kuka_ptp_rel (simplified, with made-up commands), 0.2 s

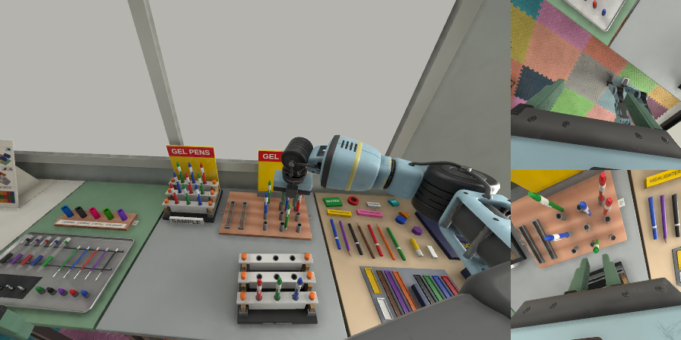R joints 89 42 -83 89 -107 85 -107, 540 -262 172, 13 -5 -99, -45 -89 -1, 25. L joints 108 83 -98 129 -91 88 -135, 327 382 237, 1 1 -100, 0 -100 -1, 110. Torso joints 501. Base. Head -16 36. Camera 120 -24 648, 78 -22 -59, -27 -96 0

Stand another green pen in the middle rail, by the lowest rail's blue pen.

R: PTP_REL {A1 0.18, A2 -0.64, A3 -0.08, A4 -2.80, A5 -0.07, A6 -0.11, A7 -1.41}
